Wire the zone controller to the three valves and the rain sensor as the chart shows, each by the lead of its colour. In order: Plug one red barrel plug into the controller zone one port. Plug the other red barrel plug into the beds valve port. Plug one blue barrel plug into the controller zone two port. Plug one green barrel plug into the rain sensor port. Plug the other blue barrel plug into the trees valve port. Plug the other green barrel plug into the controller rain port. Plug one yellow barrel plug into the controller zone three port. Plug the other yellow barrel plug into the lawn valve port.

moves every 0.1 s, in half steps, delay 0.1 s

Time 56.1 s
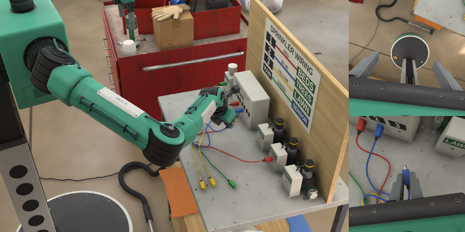C539 R545774571537587534567501425013e484704474 L447698648500600500542500409110e399658725

R535498393500520500500e474474452
R537496392500520500500
R535496393500522500500
R535498393498522501500
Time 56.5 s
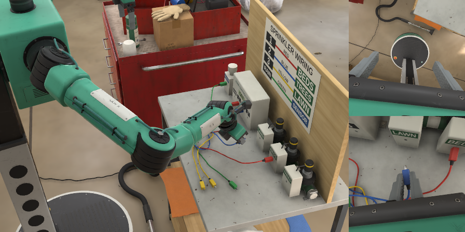C539 R553774549542586528555500416013e478699463 L447698647500600500542500409110e399658725

R535498393499520498500
R534496391499520498500
R534496391499520498500
R538500396500520500500
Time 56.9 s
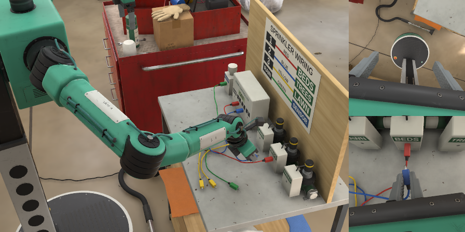C539 R560773526546586521541500409013e471696455 L447698647500600500542500409110e399658725

R541506401500520500500e494490492
R544514419497518499500
R547524448499516498500
R540532477500512500500
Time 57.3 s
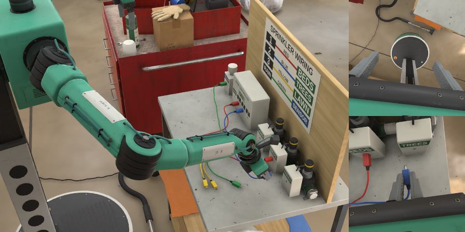C539 R570776507548587514529500404013e469693452 L447698647500600500542500409110e399658725

R530526494
R516514501499502498500
R504504502499502498500
R498498501
